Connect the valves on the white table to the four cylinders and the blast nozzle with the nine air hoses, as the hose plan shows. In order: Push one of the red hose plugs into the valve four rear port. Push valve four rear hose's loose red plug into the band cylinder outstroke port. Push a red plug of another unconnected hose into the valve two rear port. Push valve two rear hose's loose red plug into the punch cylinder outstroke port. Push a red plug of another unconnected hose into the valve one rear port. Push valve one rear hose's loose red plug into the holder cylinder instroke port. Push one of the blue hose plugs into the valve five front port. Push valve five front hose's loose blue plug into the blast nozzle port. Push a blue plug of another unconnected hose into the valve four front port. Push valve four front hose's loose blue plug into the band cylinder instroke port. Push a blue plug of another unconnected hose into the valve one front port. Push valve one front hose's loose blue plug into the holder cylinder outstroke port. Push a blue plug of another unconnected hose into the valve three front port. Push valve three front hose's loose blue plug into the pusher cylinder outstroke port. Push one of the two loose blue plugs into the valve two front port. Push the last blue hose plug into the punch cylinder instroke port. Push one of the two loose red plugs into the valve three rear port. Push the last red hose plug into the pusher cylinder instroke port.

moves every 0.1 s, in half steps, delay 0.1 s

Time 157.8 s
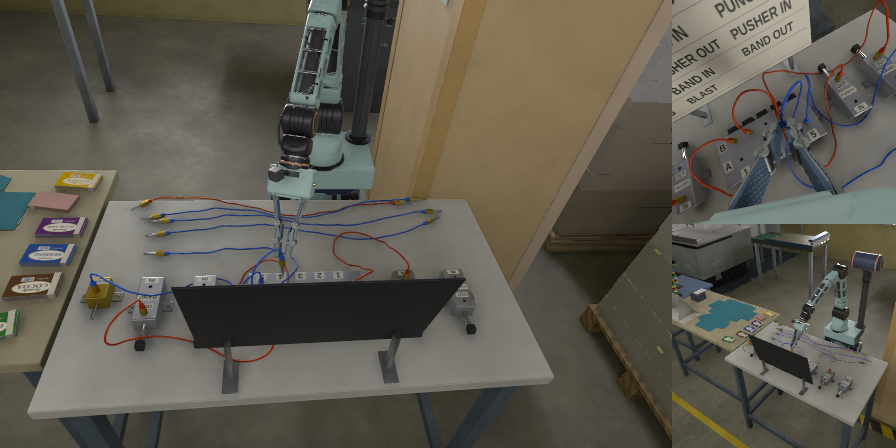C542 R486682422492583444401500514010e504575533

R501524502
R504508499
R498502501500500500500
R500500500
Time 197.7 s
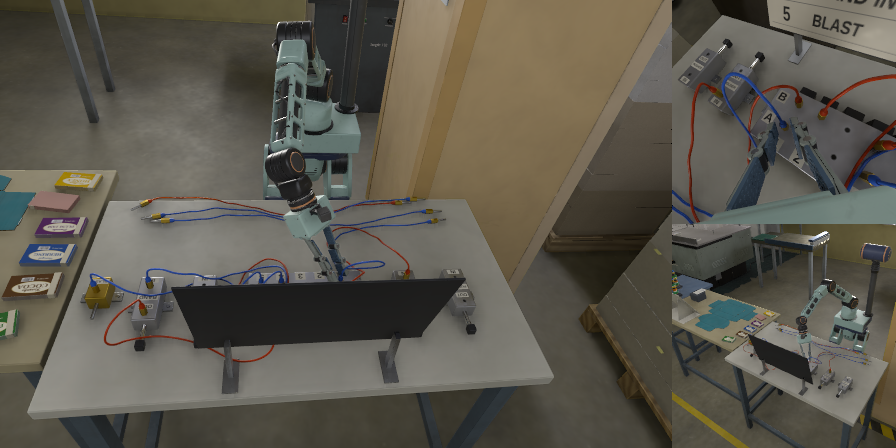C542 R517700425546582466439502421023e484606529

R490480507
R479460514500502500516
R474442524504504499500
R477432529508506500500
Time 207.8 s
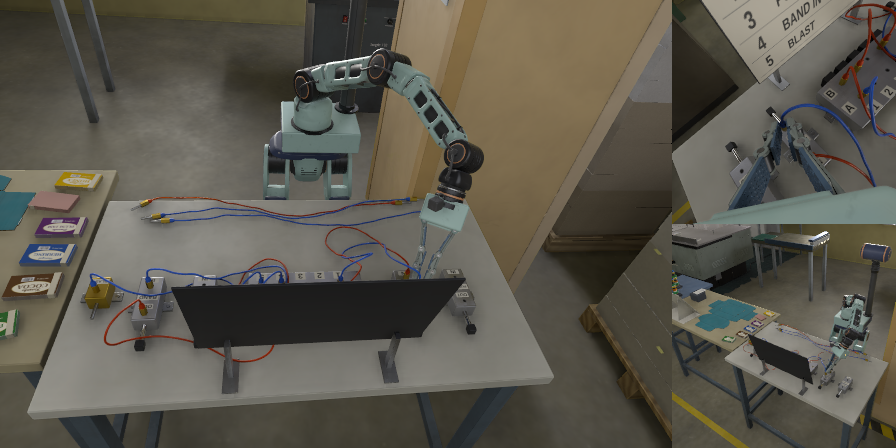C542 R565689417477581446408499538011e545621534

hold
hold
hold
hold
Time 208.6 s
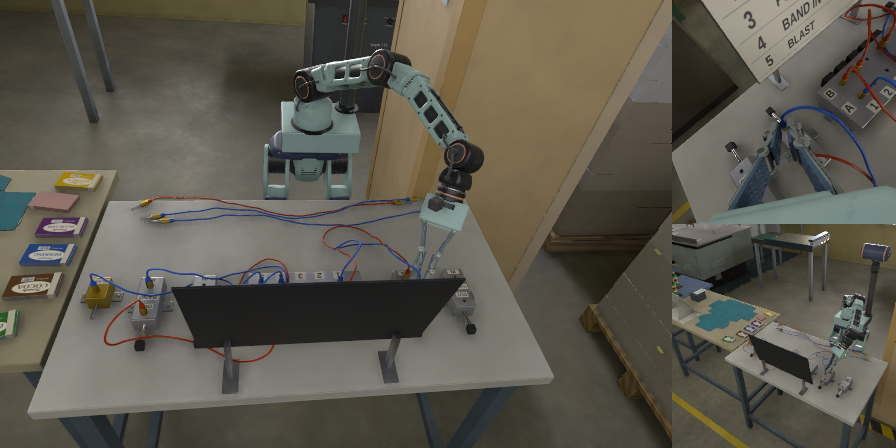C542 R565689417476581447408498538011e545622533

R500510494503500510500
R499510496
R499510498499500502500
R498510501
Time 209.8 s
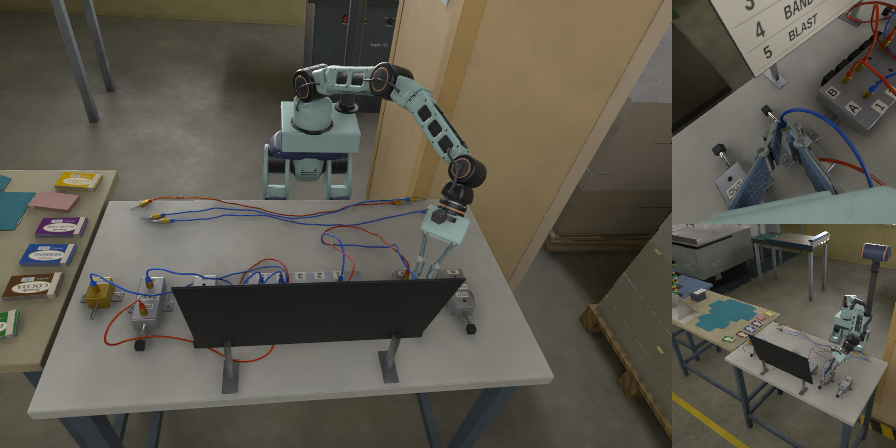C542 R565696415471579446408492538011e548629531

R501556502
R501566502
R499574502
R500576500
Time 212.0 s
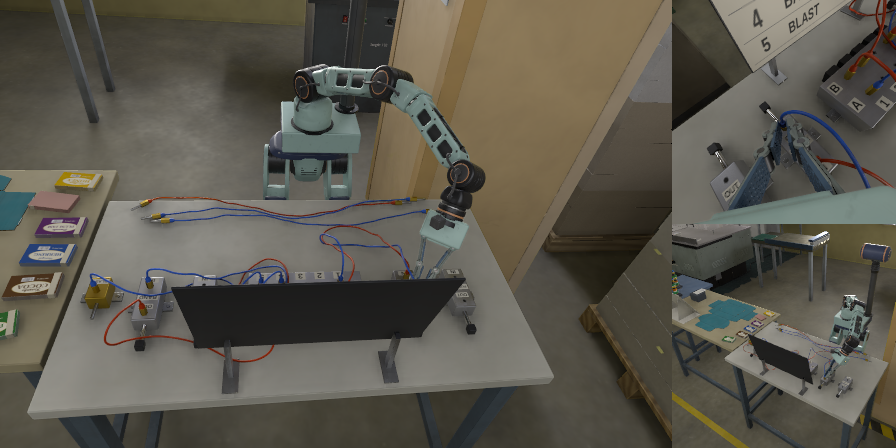C542 R565700415471580448408491538011e548630530

hold
R500500500500500500513
hold
hold
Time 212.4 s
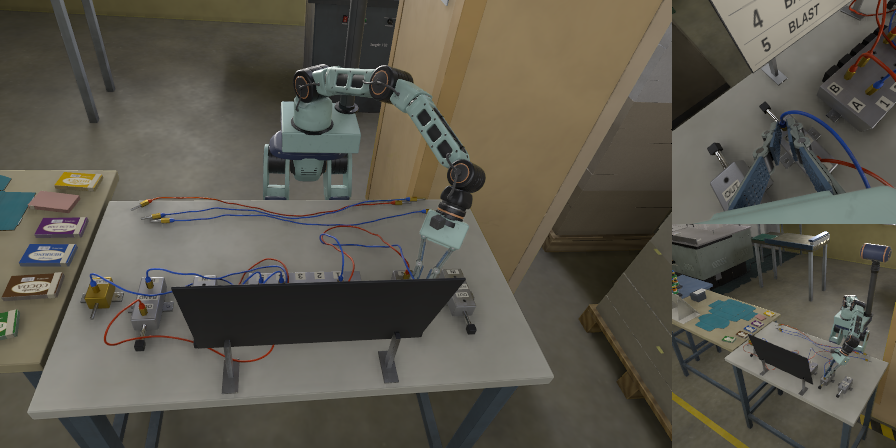C542 R565699415471580448408492538017e548630530

hold
hold
R502488508
R507470517
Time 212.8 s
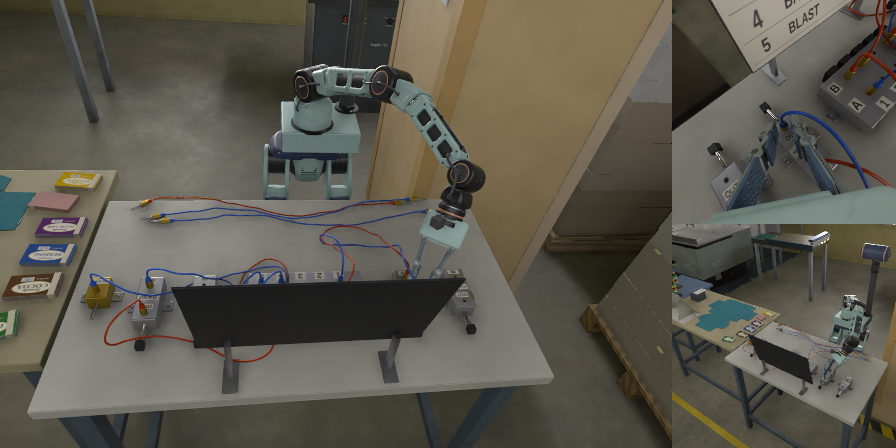C542 R565699416471580448408491538024e548630530

R512450528501498502500
R510436537503496503516
R498426536510492506500
R478420531516484512500
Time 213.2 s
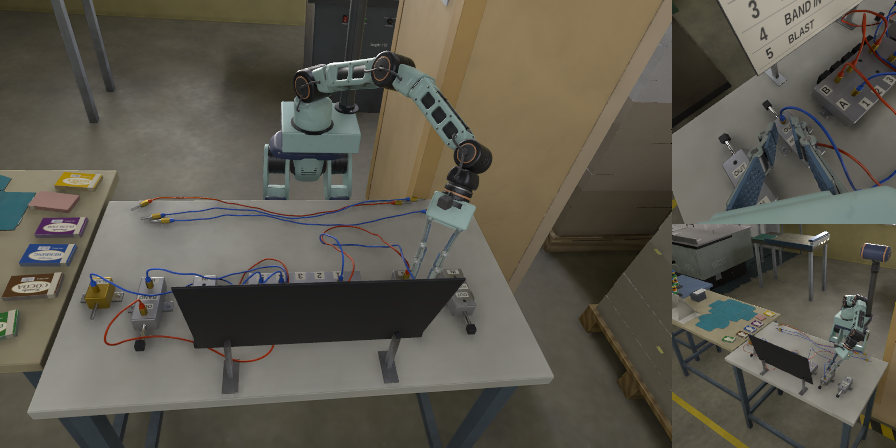C542 R567690421471580448408490537024e548623535

R459426524521480515500
R450434521523478516500
R438450522524476518500
R423470528522476519500
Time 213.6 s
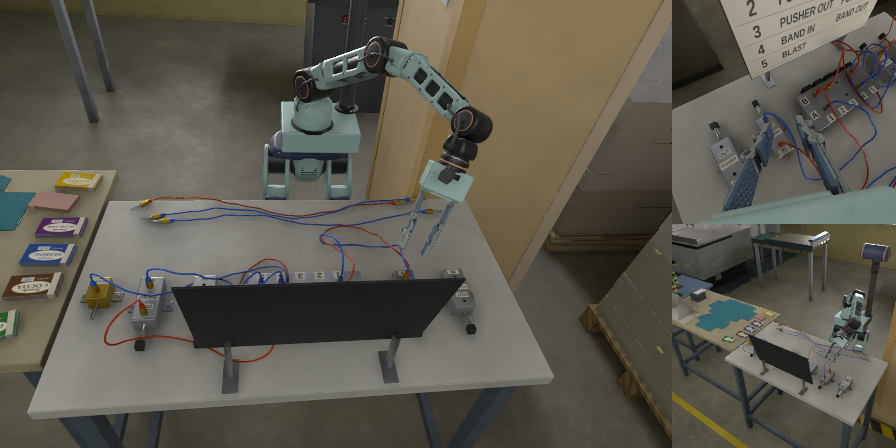C542 R558672427469585456405475518040e542614537

R411484532521478517500
R407492533521478517500
R405500531521480517500
R404502534521480517500
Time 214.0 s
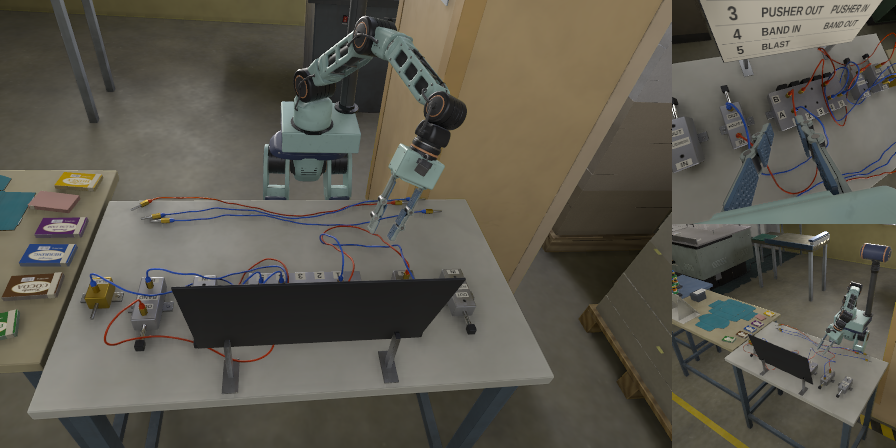C542 R539669434465587465408461497040e533604541

R404500534521480515500
R405498533521480515500
R404500534521480517500
R404500534521478517500
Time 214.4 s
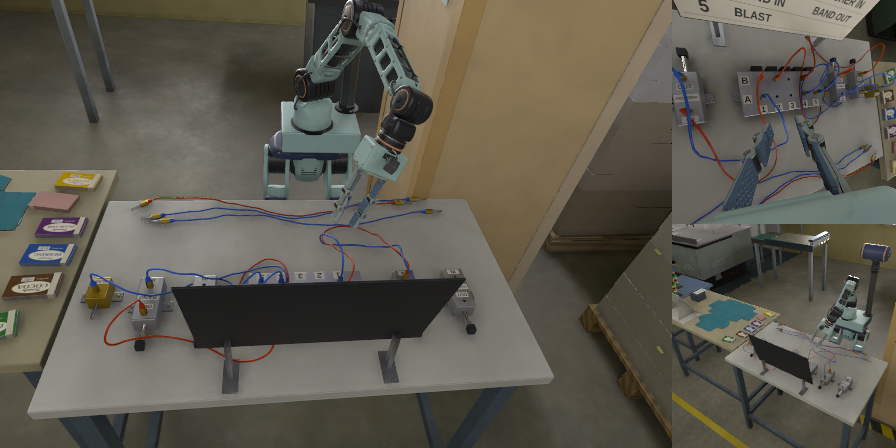C542 R518669442460587472415454476040e524596545

R405500533521478517500
R404500534521480517500
R405500531521480515500
R403500532521480517500
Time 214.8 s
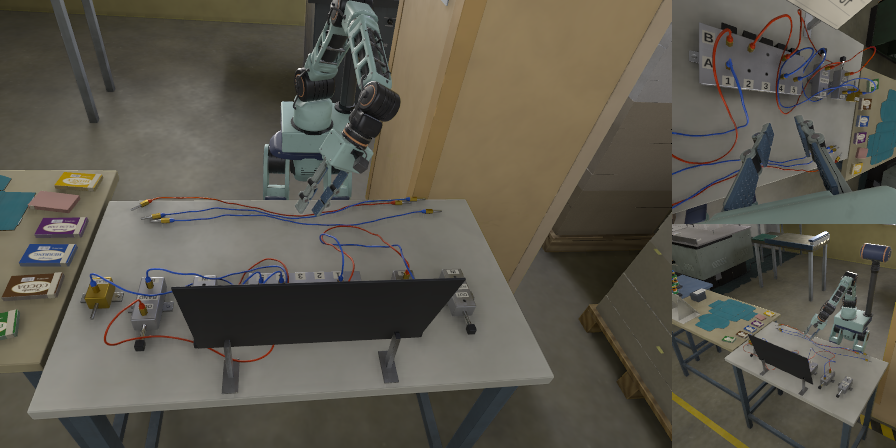C542 R497669449454586479427450455040e517591549

R404500534519480517500
R405500533519478517500
R404498534521478515500
R404500534521480517500
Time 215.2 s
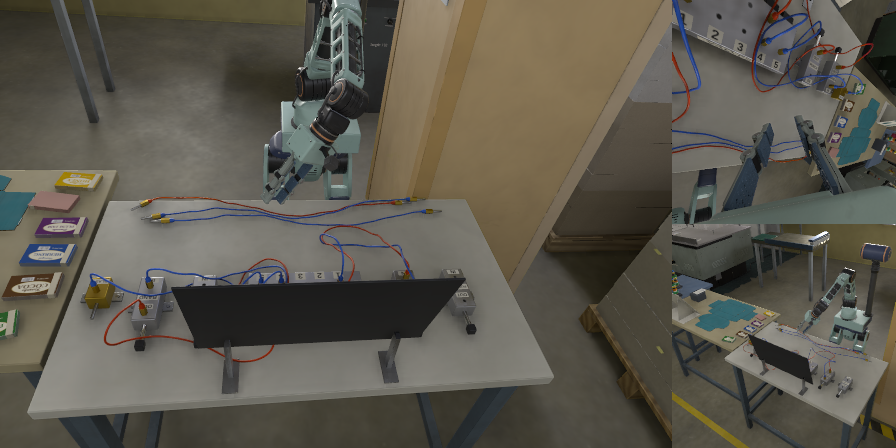C542 R476669457447583484442450436040e511587552

R405500531519480517500
R403500532521480517500
R402498534521480515500
R405498533519480515500
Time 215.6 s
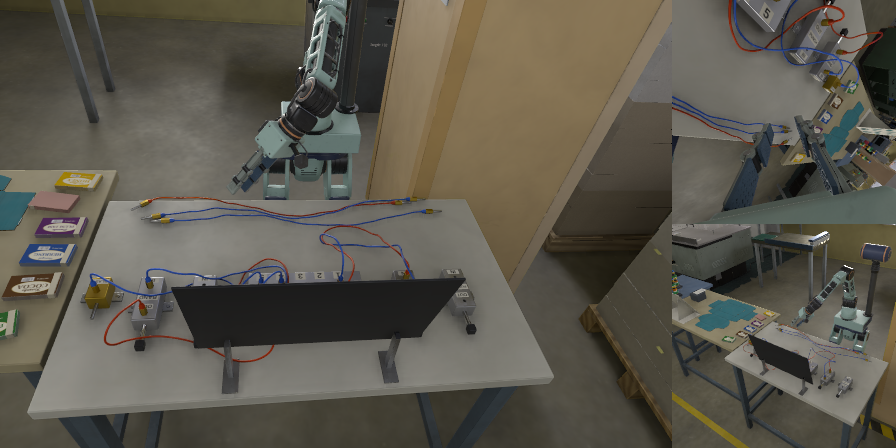C542 R454669464439579488459456420040e505585555

R405498533519478517500
R403500532521478517518
R405506531521478515500
R411514530521478517500
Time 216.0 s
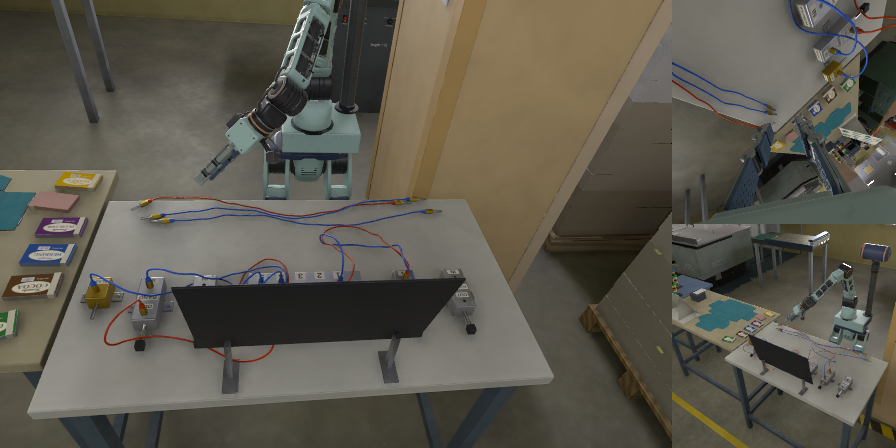C542 R433669472432573489478466409041e500583557

R420534527519478517500
R437560520519478517500
R449580517522478519500
R458588512521478517500
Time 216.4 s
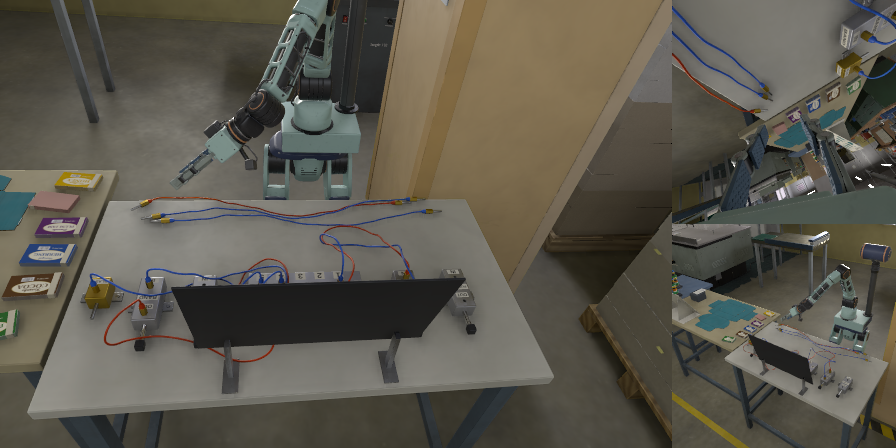C542 R417679477426566488497480402058e498584555

R470586511519478515500
R479578508518480513500e525540443
R490562503516484512500e527538449
R496544499511488509500
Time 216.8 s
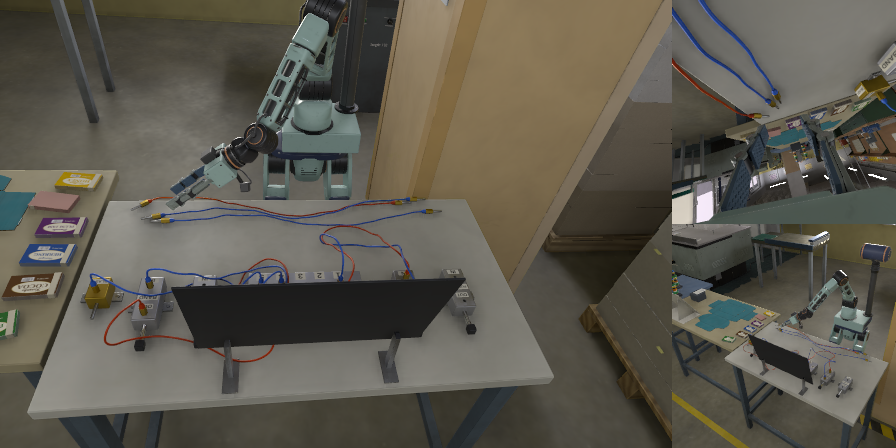C542 R411696480421559486514496401058e501592543

R498526501506492507500
R498510501
hold
R500500500
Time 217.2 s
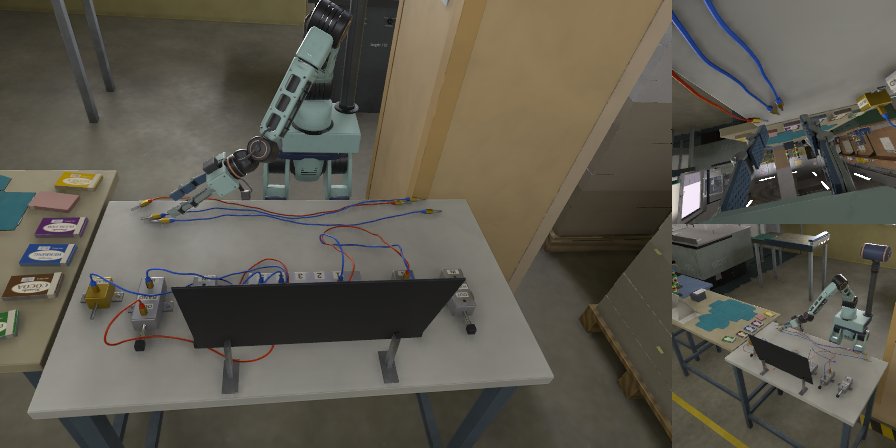C542 R410701480419557485519501402058e504596537

R502500499499500498464
R498504501
R492514500500502500500
R489522499
R489528497
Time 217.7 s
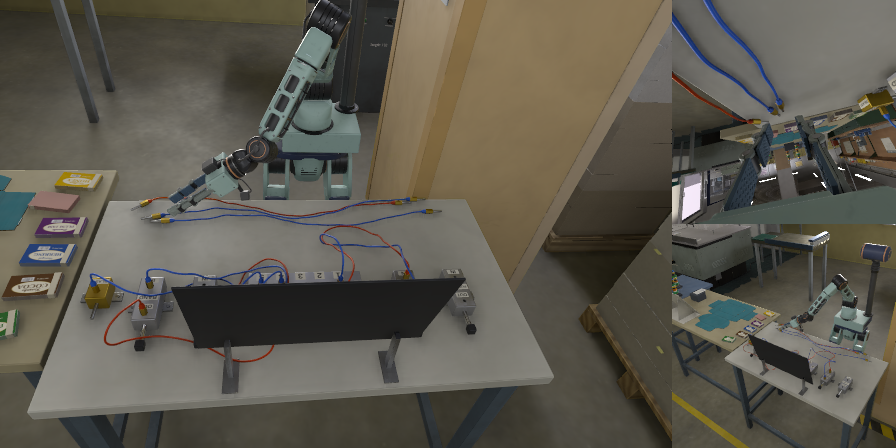C542 R409702480419557485519500402035e503597536

R489530499
R493532498500502500500
R498530499
R500524500
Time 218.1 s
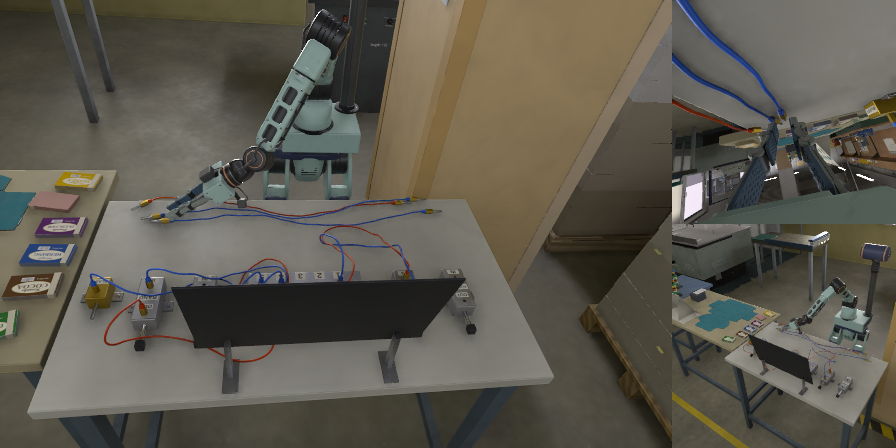C542 R407709479419557486518500402022e503602531

R500518500
R500514500
R500510500
R500506500
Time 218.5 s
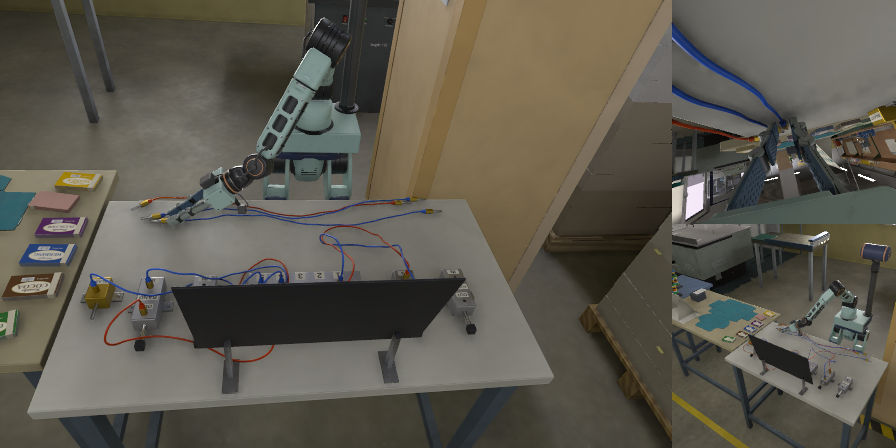C542 R407713479419557486517500402022e504605528

hold
R500504500501500498478
hold
hold
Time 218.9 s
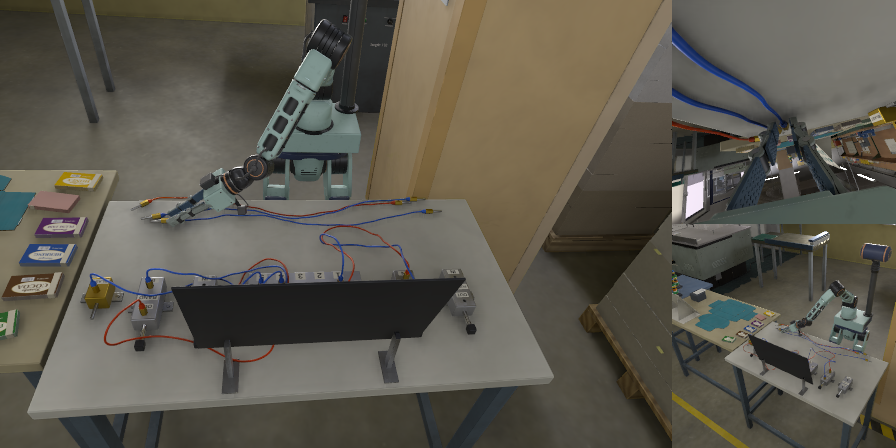C542 R407713479419557486517501402021e504606528

hold
hold
hold
hold
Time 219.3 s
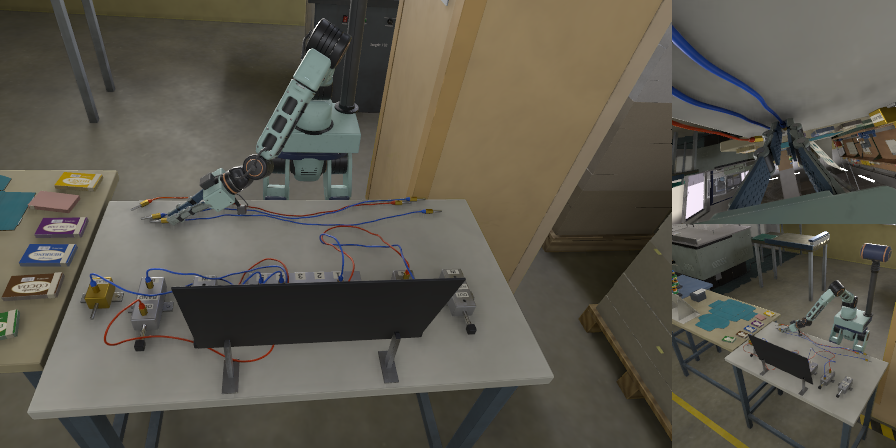C542 R407714479419557486517501401010e504606528

R501492498499500498500
R503472497498502494500
R507446496495506489500
R516430491493510481500
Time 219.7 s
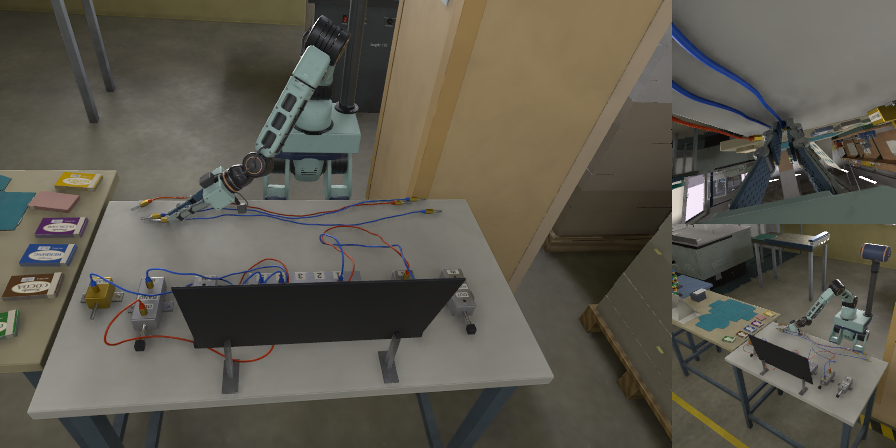C542 R408711479420558487517500401010e502603530

R531422483491512476500
R541416476490516472500
R546416472489518470500
R548418470489516468500
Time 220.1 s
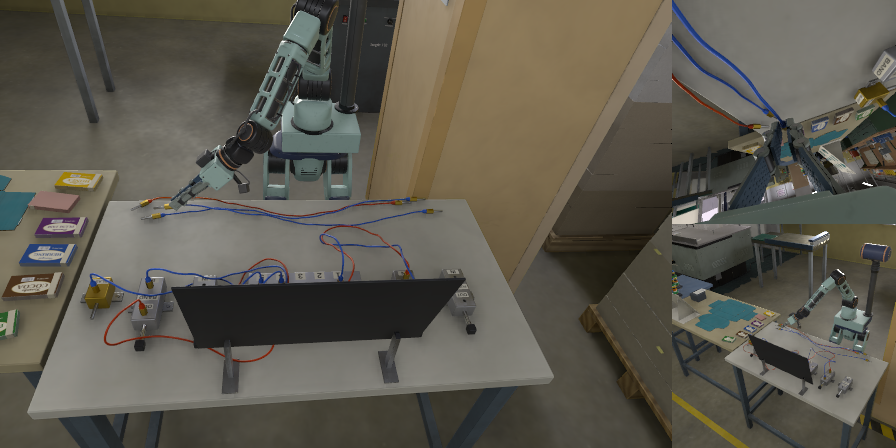C542 R414694475430570489507491401010e494590544

R549416469489516468500
R548416472489518468500
R549418469489518468500
R549418469487516468500
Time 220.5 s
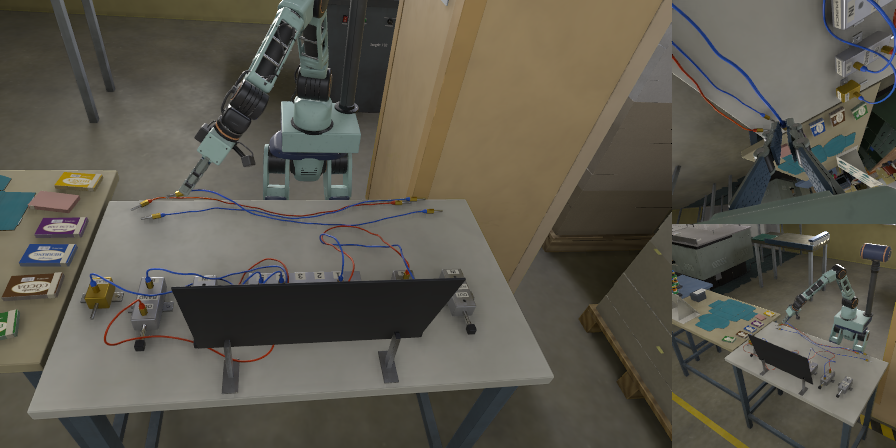C542 R424676469446584490491482402010e489585553

R555430466487516468500
R562448462489518470500
R572470453489518468500
R581488448489518468500
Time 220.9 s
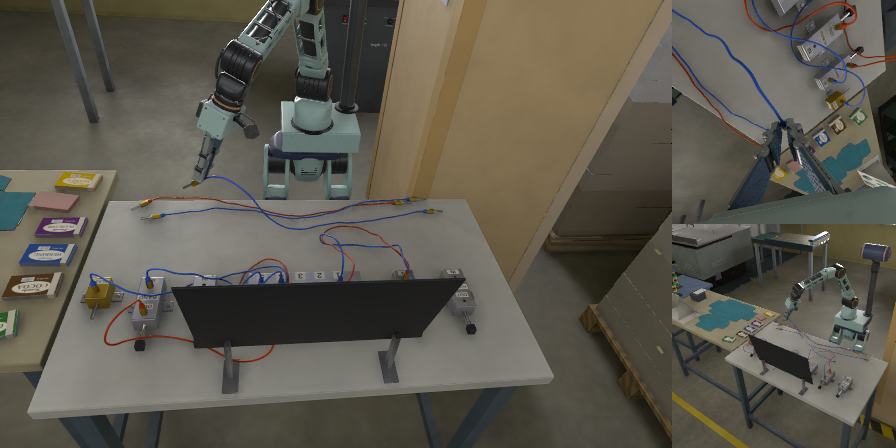C542 R436661461466593487473477406010e487585553

R585498447487516468500
R588500444487516468500
R586500444487518468500
R586500444487518468500
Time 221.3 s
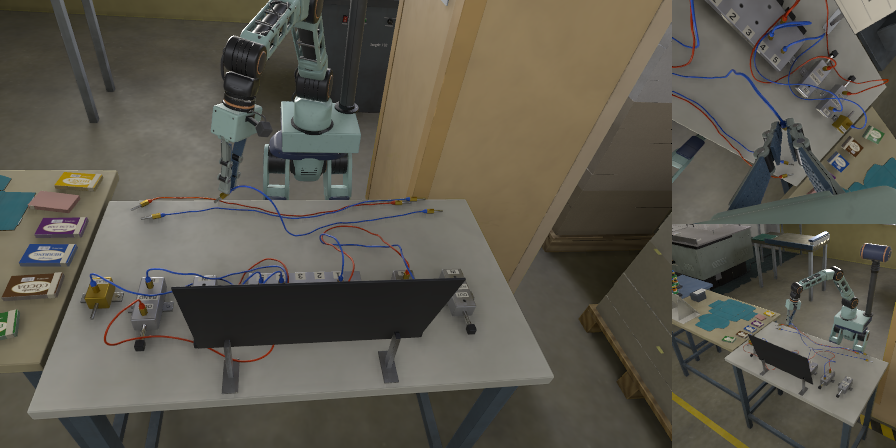C542 R454659450486597482456478413010e486589548

R586500444487516468500
R586498444487516468500
R584500445487516468500
R587502446487516468500
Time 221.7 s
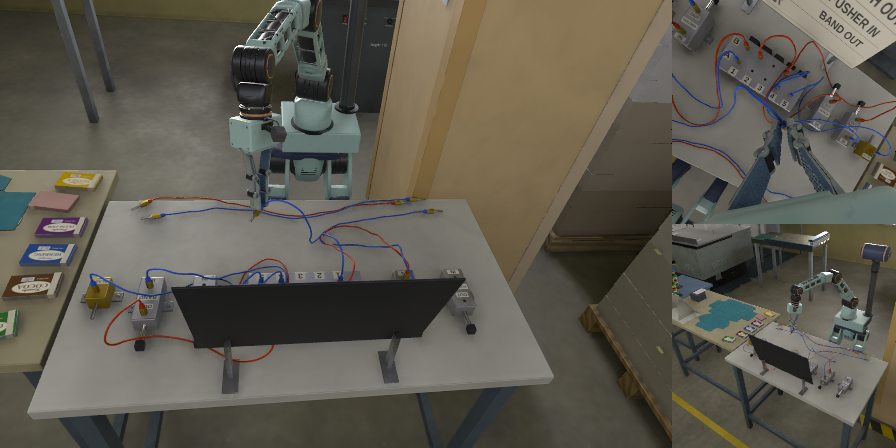C542 R473659437506596473440482422010e486592543

R581512450487516468500
R570530455487518468500
R550560465489516470500
R527584480491512476500
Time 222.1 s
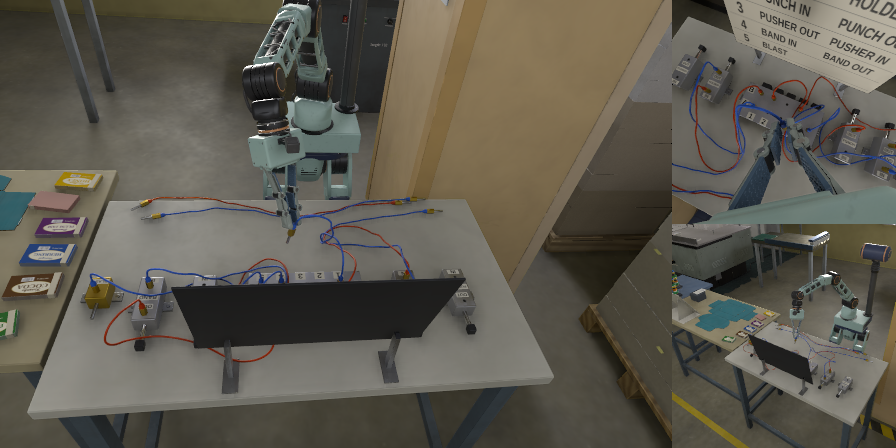C542 R490663426524590462427491432010e486595539

R512594490493510481500
R502590499495508489500
R499574502496504493500
R498554501496502495500
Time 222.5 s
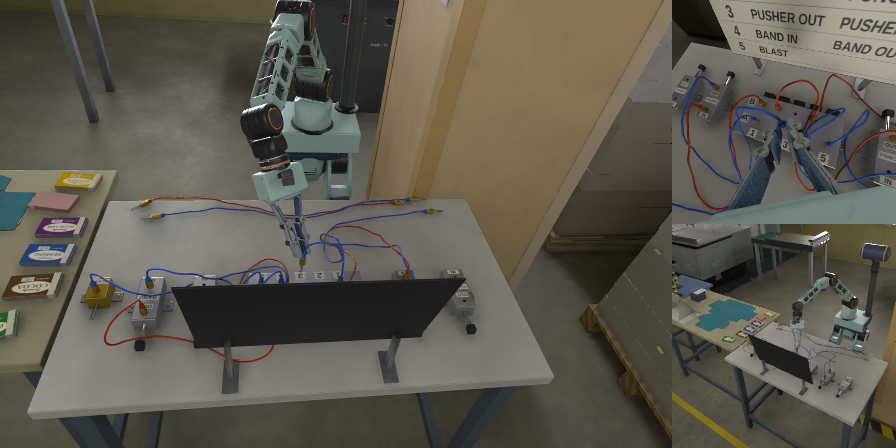C542 R495681423533583455421498438010e482597538

R498534501
R500516500
hold
hold
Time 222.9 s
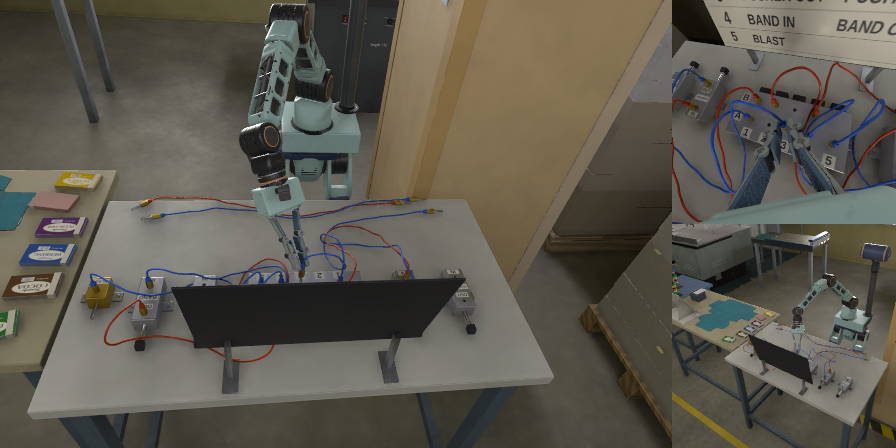C542 R494689423535582454421499439010e479599536

hold
R498502501501502498500
R498506501503502495500
R498508499504500493500
R499508498504500493500
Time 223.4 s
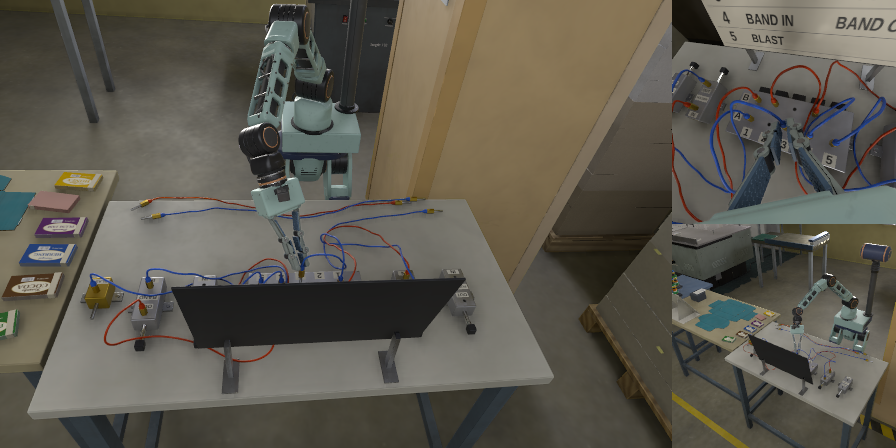C542 R494690423535582454420501440010e479599536

R500510500
R500510500
R500512500
R500514500
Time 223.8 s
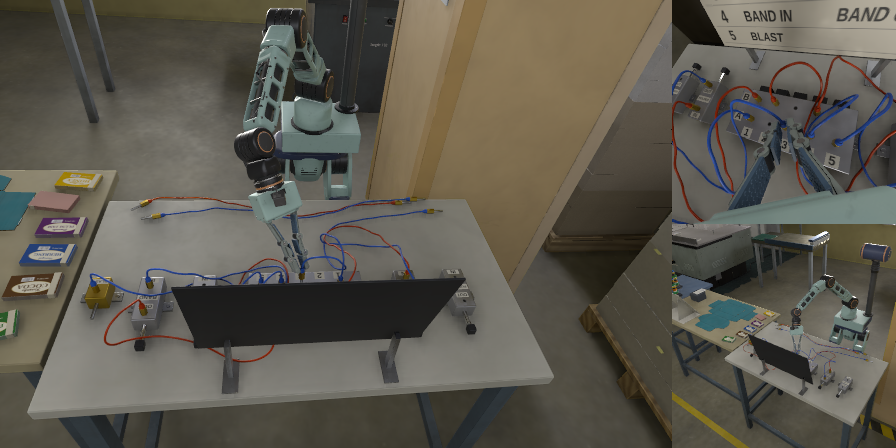C542 R494692423538581456420505440010e478601535

R500516500
R500520500
R500522500
R500526500
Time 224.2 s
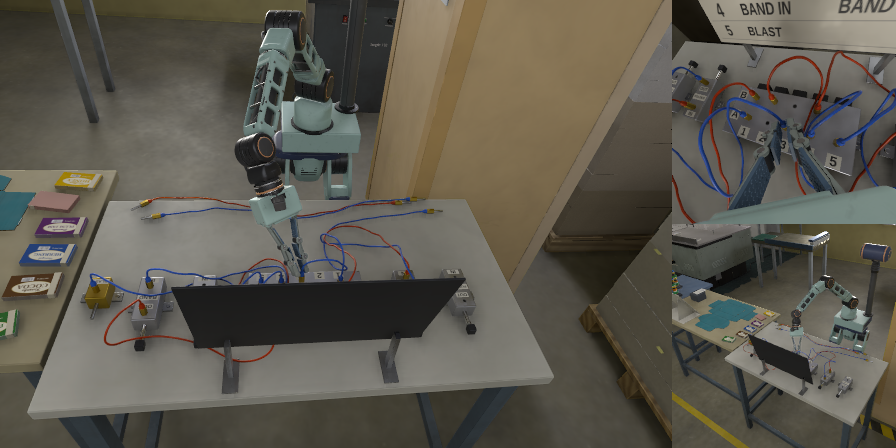C542 R494695423538581456420505440010e477602534

R500530500
R500530500
R500538500
R500546500
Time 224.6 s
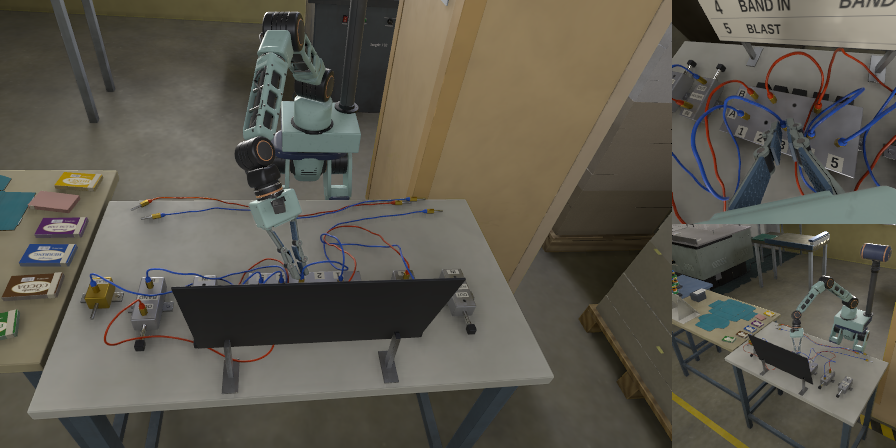C542 R494697423539580454420504440011e476603533

R500550500
R500550500
R500550500
R500554500
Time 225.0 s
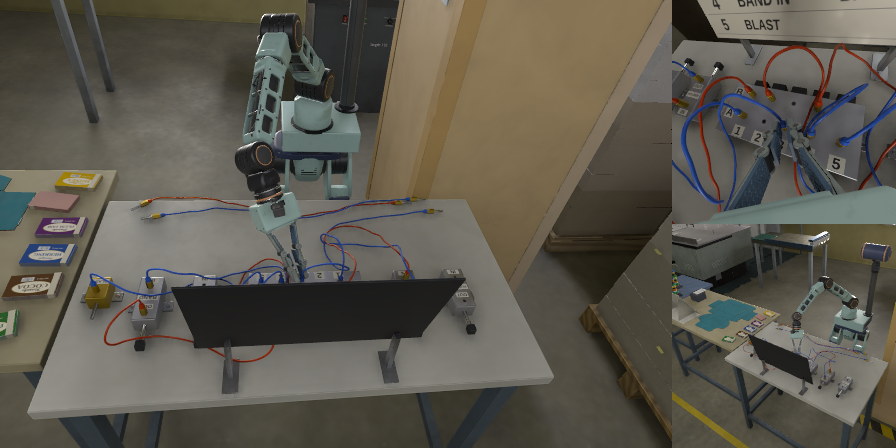C542 R494700423539579453420504440010e474604532

hold
R500552500
R500534500
R500516500
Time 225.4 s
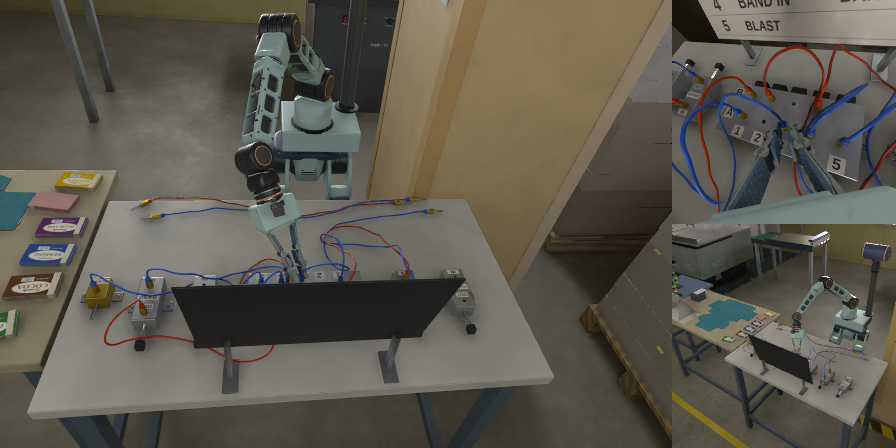C542 R494700423540578452420503440011e474604532

R501504502
R501494502
R501492502
hold
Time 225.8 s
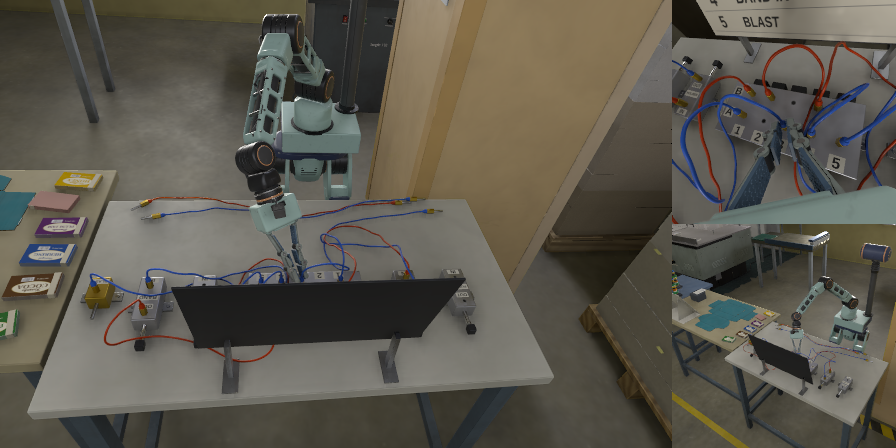C542 R494700423538581455420504440010e476604533

hold
R501498502
hold
hold
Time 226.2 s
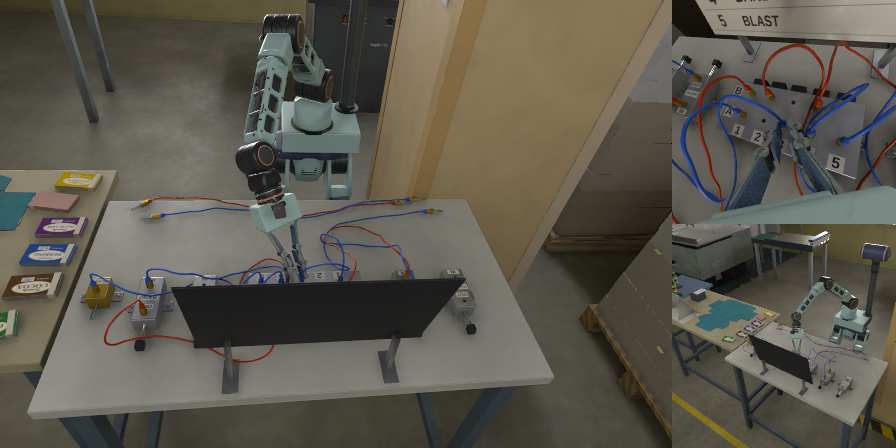C542 R494700423538581456420504440010e476604532

hold
R500500500500500500500
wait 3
R500500500500500500513
hold
hold
